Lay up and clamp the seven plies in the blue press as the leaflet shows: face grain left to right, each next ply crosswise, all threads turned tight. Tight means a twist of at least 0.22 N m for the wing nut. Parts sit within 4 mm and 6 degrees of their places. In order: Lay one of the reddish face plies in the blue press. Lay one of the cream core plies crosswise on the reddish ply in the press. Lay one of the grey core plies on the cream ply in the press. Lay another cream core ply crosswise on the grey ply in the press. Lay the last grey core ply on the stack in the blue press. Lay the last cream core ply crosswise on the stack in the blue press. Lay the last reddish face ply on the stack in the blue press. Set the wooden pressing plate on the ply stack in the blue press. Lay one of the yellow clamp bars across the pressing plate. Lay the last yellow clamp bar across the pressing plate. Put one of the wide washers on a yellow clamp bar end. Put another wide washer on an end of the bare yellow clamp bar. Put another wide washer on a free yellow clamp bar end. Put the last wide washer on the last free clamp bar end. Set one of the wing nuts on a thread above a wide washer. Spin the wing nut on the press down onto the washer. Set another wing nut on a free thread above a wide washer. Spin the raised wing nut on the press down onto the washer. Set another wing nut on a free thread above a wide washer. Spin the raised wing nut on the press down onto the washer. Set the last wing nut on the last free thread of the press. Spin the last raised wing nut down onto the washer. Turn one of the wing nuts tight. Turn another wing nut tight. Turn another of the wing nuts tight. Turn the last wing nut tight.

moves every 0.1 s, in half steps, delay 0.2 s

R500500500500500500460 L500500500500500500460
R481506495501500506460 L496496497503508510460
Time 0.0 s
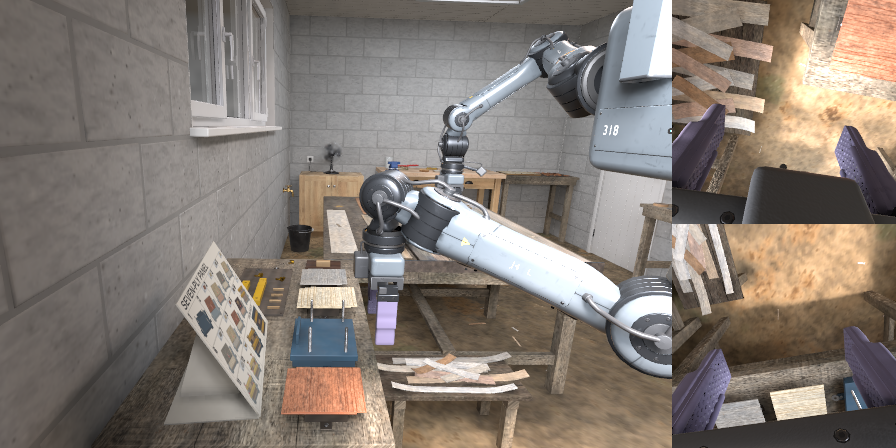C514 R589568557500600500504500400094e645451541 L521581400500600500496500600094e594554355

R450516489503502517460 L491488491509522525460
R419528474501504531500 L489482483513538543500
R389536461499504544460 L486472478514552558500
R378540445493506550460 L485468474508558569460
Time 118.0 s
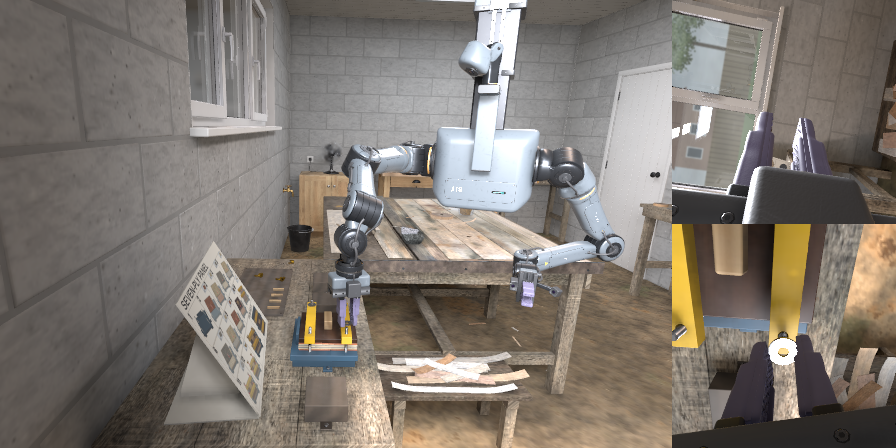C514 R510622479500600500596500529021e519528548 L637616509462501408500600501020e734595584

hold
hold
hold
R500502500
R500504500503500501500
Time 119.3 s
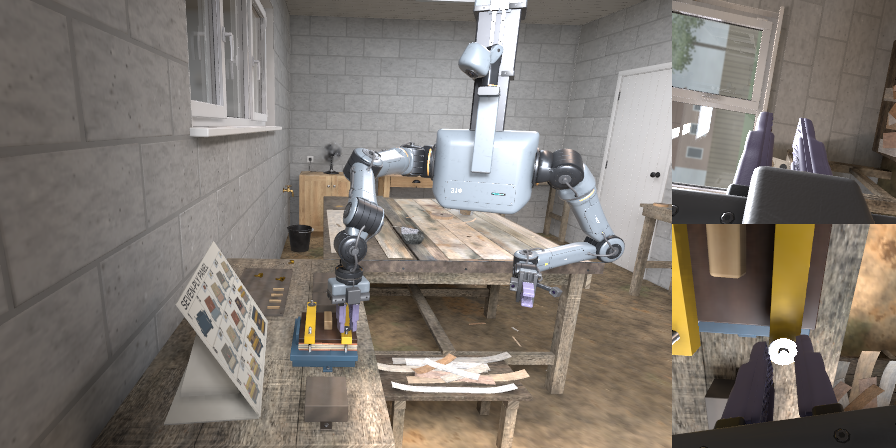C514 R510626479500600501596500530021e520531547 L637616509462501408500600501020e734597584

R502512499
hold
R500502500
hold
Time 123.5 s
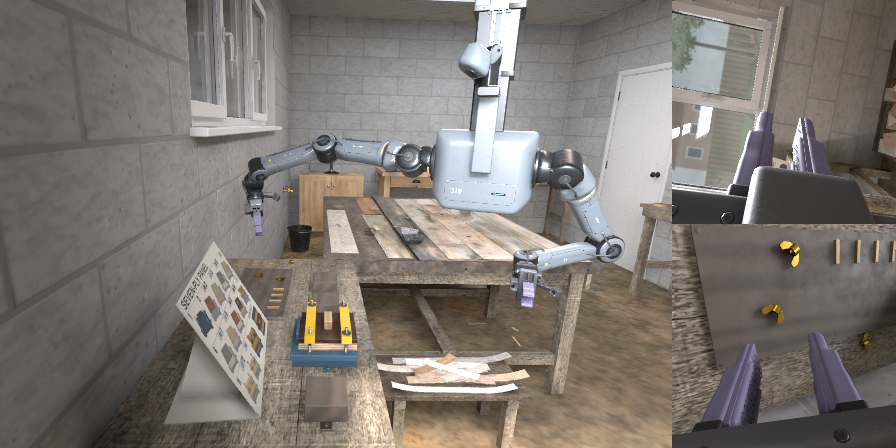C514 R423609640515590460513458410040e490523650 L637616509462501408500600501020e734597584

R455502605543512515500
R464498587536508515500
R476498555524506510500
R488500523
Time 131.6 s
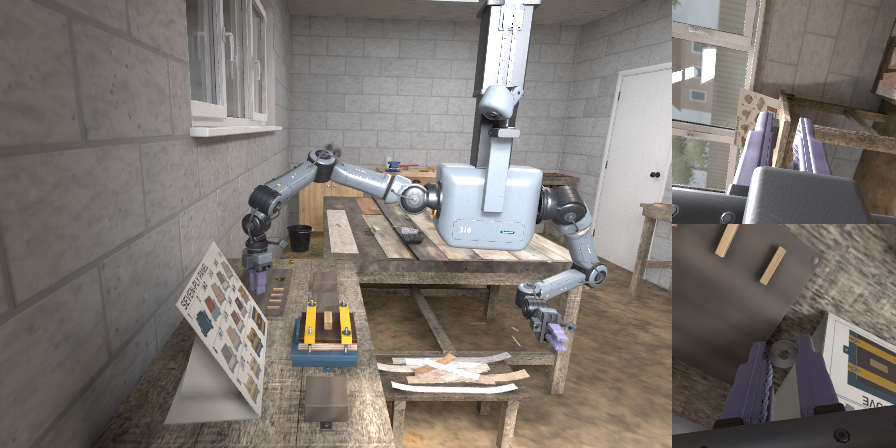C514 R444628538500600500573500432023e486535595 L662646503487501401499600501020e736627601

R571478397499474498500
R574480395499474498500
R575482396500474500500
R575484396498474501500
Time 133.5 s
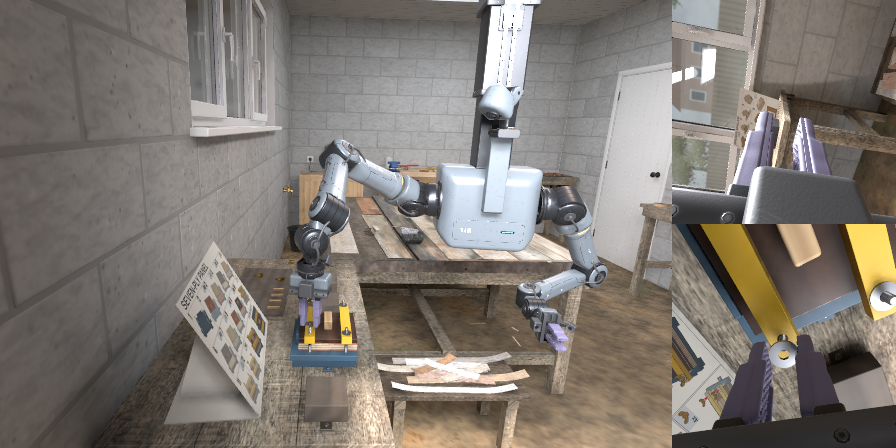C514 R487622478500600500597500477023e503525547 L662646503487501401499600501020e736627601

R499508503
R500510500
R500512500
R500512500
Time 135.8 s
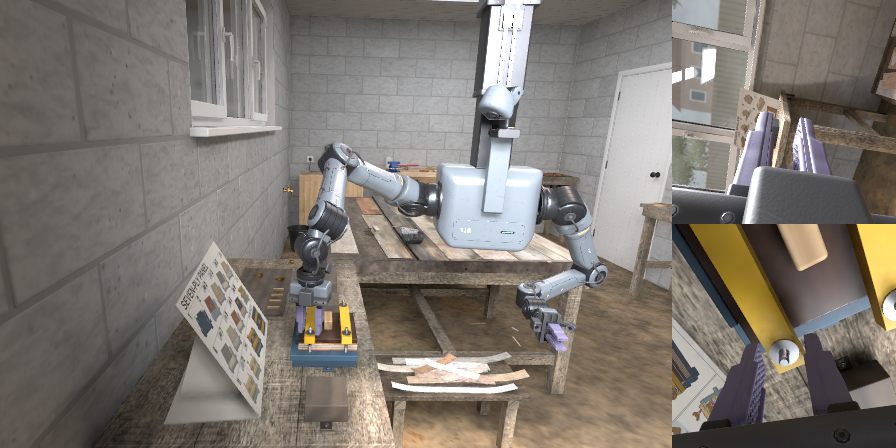C514 R487627478500600500597500477034e502528547 L662646503487501401499600501020e736627601

R476466580491486500500e461480602
R470482599491482500500e454500622
R472492598491482500500e451530626
R478500583492484502500
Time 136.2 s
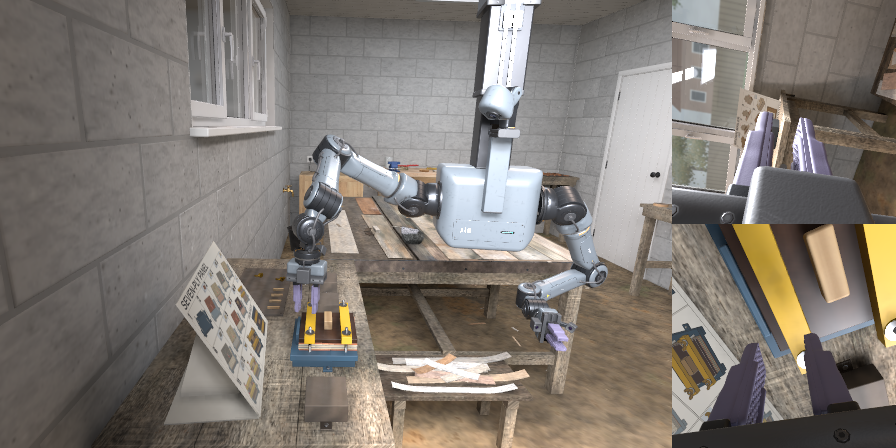C514 R483618491499600495599500485036e497523561 L662646503487501401499600501020e736627601

R481502568494486501500
R482502563496488500500e486526577
R482502563496488500500e501496572
R479502569493486499500e519464574
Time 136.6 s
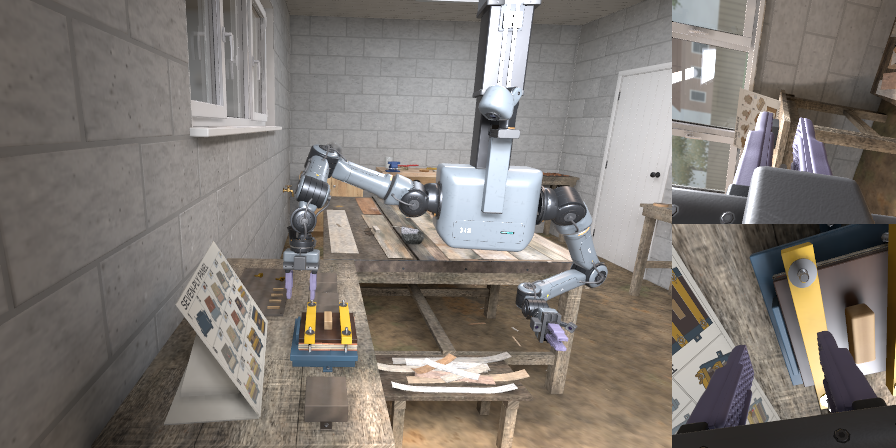C514 R478618508500599489600500497054e488531586 L662646503487501401499600501020e736627601

R477504577491486500500e527456577
R475506587491486500500
R472510602490484499500
R468512619489480497500
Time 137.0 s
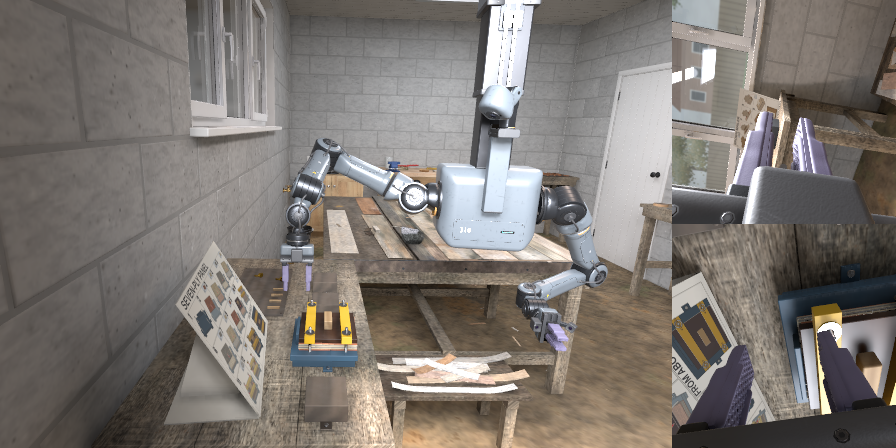C514 R474619524501598483600501508054e491526602 L662646503487501401499600501020e736626601

R465514627489478497500
R464516625489478497500
R466518624489478497500
R468520623489478497500
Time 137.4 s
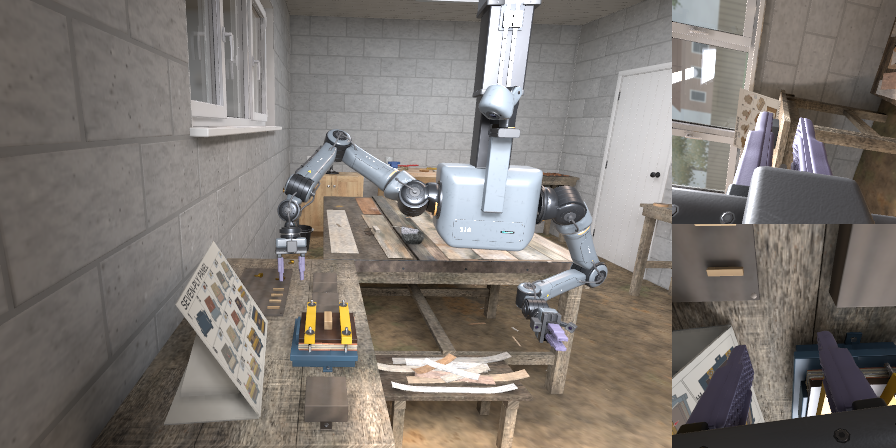C514 R467621549506597475597500523054e500519621 L662646503487501401499600501020e736626601

R468522623488478495500
R466522624488476495500
R468524623488476495500
R467526621490478494500
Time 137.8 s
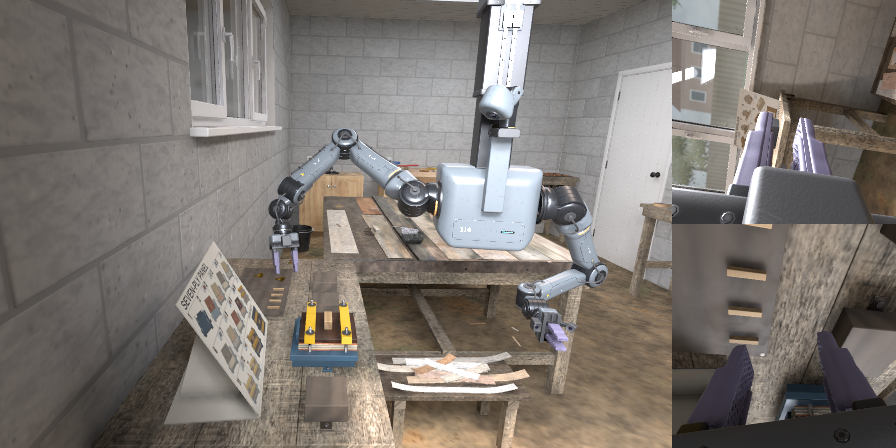C514 R459626576514593467592500540054e507517631 L662646503487501401499600501020e736626601

R469530618490478494500
R472532610491480496500
R479530582494486497500
R487526551498490497500
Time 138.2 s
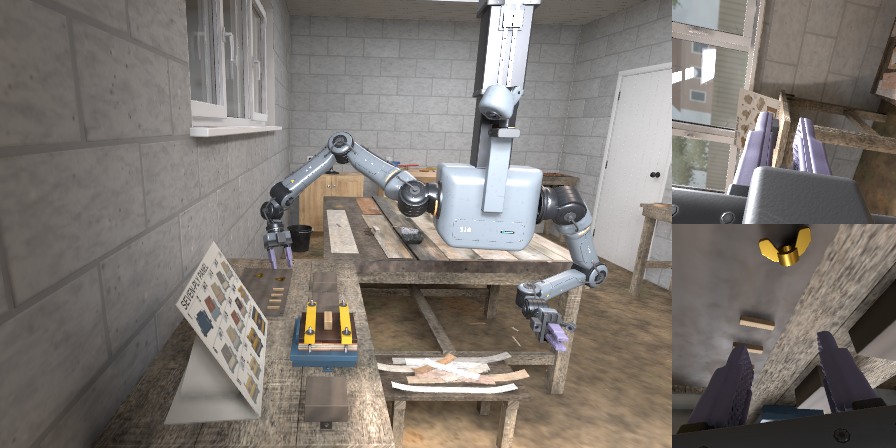C514 R452632603524590463584500555054e505521633 L662646503487501401499600501020e736626601

R495518524
R497508506500500500500
hold
hold
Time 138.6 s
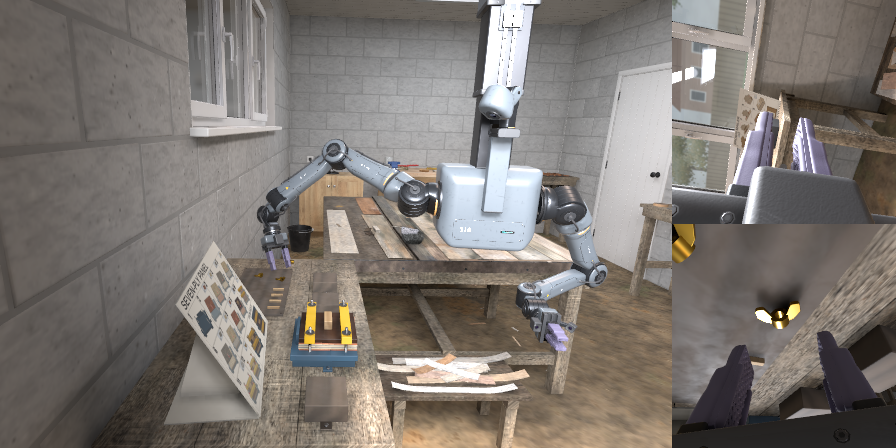C514 R450636613528588462580500560054e501528631 L662646502487501401499600501020e736626601

R500500500
hold
R500504500
R500520500
R501534497
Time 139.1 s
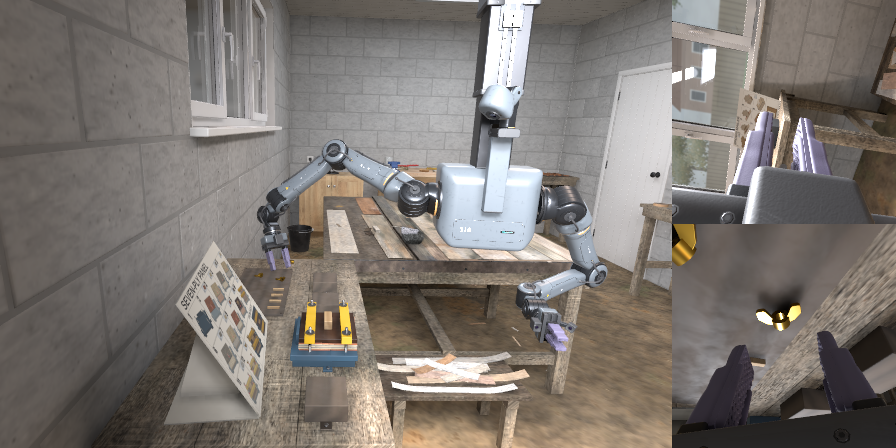C514 R450636613528588462580500560054e501528632 L662646503487501401499600501020e736626601

R501536497500502500500
R500532500
R500528500
R500522500
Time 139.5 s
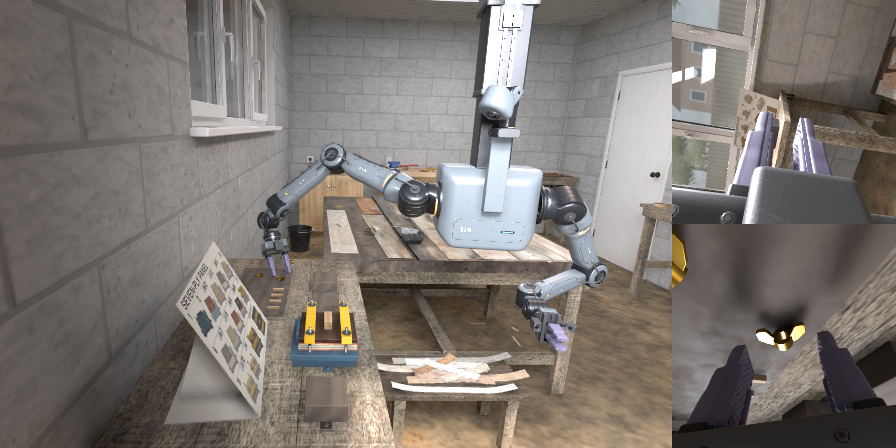C514 R450643613528588462581500559054e499532632 L662646502487501401499600501020e736626601

R500512500
hold
R500500500500500500460
R500500500500500500460
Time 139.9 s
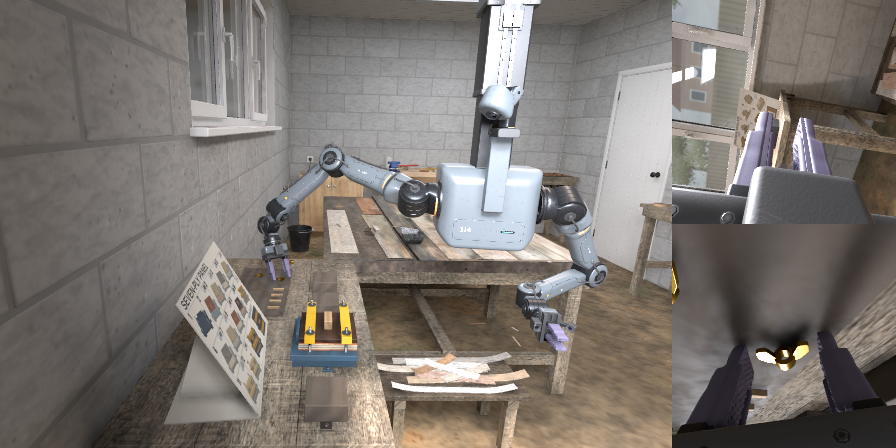C514 R450647613528588462581500559054e498535632 L662646503487501401499600501020e736626601

R500500500500500500460
R500500500500500500460
R500500500500500500490
R500500500500500500490
R500500500500500500490
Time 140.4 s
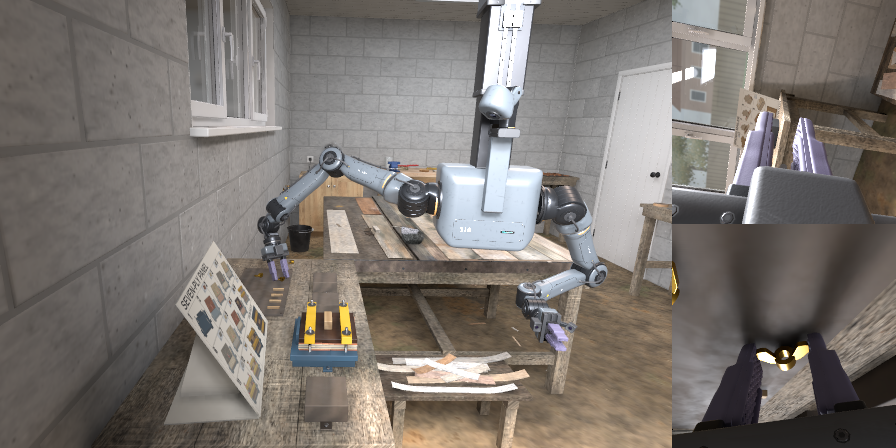C514 R450647613528588462581500559039e498535632 L662646503487501401499600501020e736626601

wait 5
R501482497500498500500
R502464492502494503500
R509460467510474510500
R519464435519452517500
R525468406523434524500
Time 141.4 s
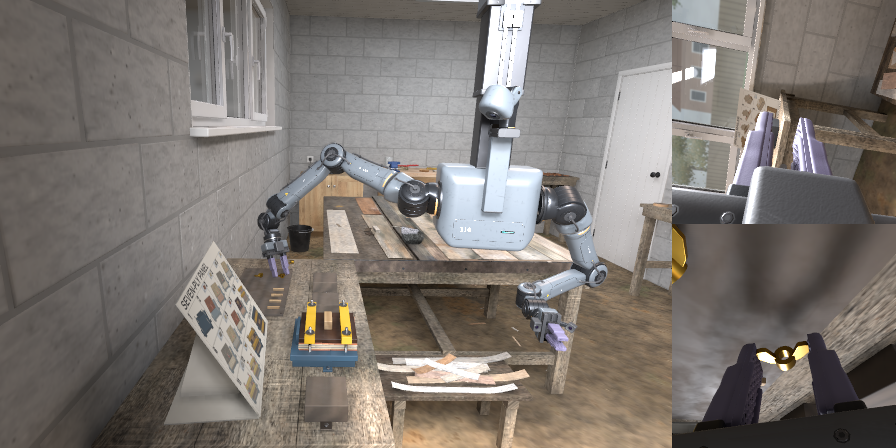C514 R450642611527590465578501562039e499532632 L662646503487501401499600501020e736626601

R527472391522424531500
R528476386516418537500
R524474383511418540500
R522474380505418541500
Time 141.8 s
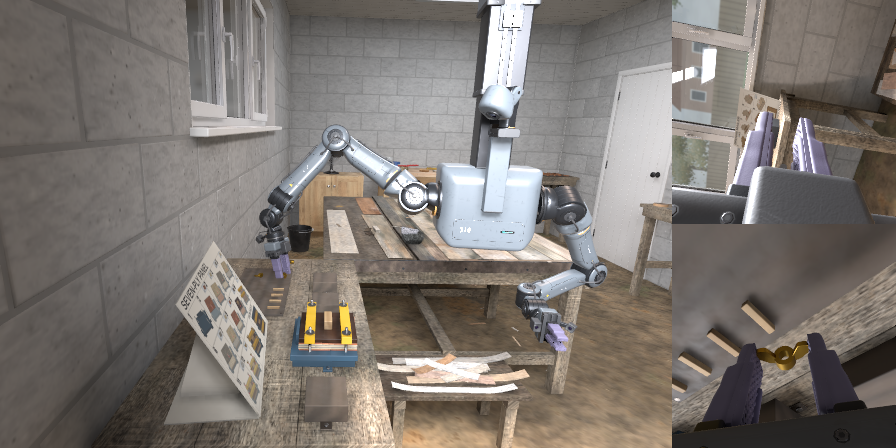C514 R456635590518598493537500593039e500515614 L662646502487501401499600501020e736626601

R522476375498418542500
R524476370488418541500e518478488
R526476369483418539500e504502520
R525476367478418538500e493516533
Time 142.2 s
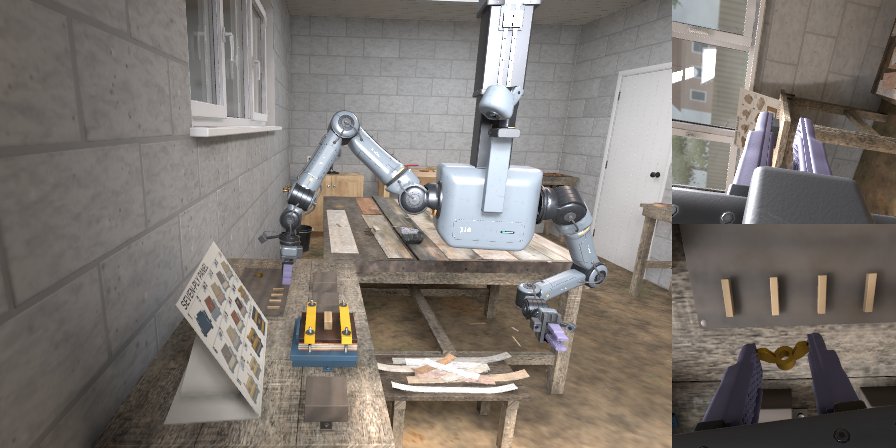C514 R461630564488599497474500597039e505503600 L662646502487501401499600501020e736626601

R528476365473418533500e487520526
R533476362467418527500
R535476361463418523500
R540476363459418516500
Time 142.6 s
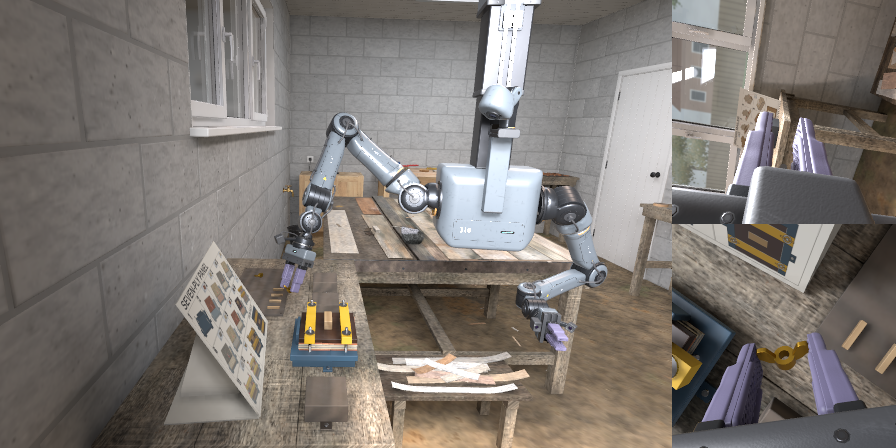C514 R467625534473590467422500562039e505505604 L662646503487501401499600501020e736627601

R543478364456418511500
R544480366455416505500
R546480369455416498500
R546486381460422490500
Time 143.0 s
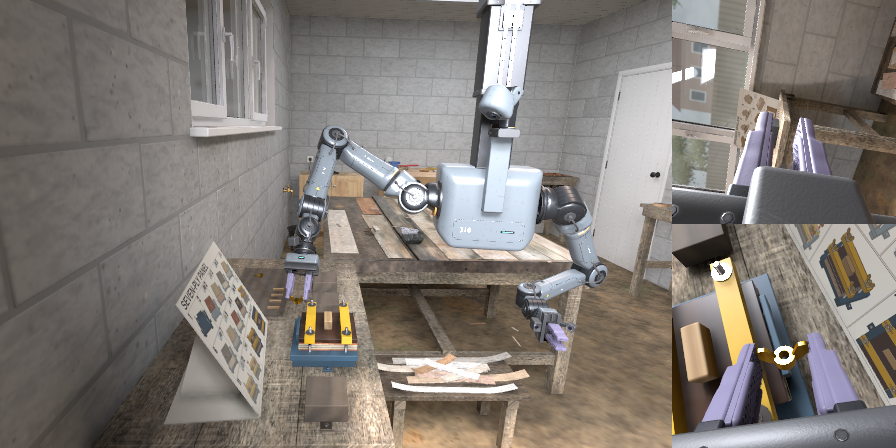C514 R477620504497572431400500505039e497516606 L662646503487501401499600501020e736626601

R542496399465432487500
R527510437476456490500
R513518474490480494500
R503516494496492497500
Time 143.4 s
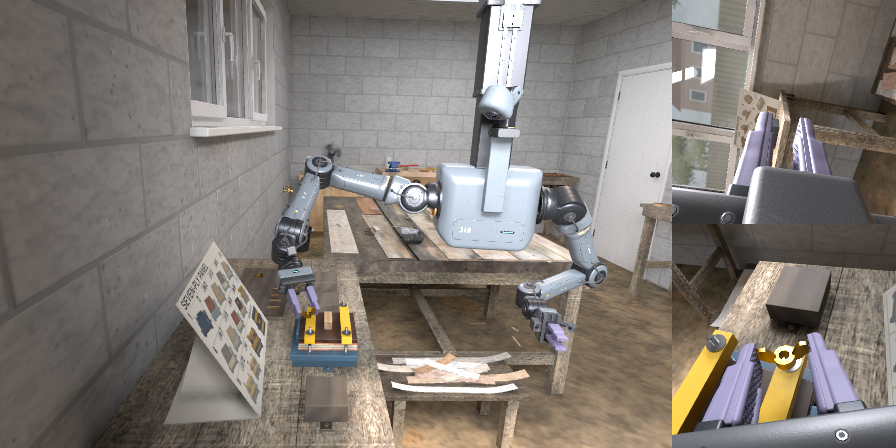C514 R486617480542549424412500452039e485541598 L662646502487501401499600501020e736626601

R499508498
hold
hold
hold
